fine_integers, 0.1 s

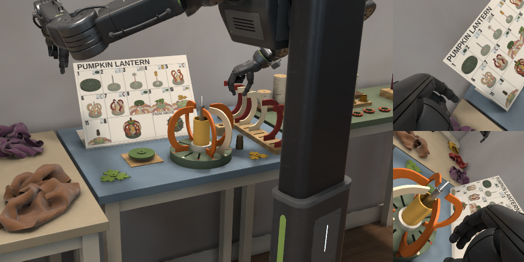R 323 -156 1003, 15 4 -99, 68 73 13, 19, tips 13 24 104, 20 55 105, 6 55 105, -8 33 55, -18 32 50. L 573 334 1111, 0 0 -100, -82 57 0, 45, tips 13 0 104, 13 -79 105, 6 -37 62, -8 -34 55, -18 -32 50. Base. Camera -823 1020 1472, 71 -61 -35, -65 -76 1
32268,-15583,100311,11123,28022,1400,1886,1287,2374,10430,2003,5492,10506,569,5548,10546,-840,3344,5502,-1784,3223,4978,57348,33357,111084,14520,-27857,51,4537,1298,39,10443,1256,-7859,10547,561,-3657,6249,-798,-3369,5534,-1769,-3238,4960,0,0,0

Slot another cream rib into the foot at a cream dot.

33463,-18549,100392,14192,26978,1490,1871,1280,2403,10435,2001,5499,10505,567,5555,10543,-843,3346,5509,-1741,3228,4905,57365,33370,111079,14521,-27859,49,4567,1295,29,10445,1262,-7854,10545,562,-3658,6260,-803,-3365,5541,-1726,-3246,4885,-3,0,0
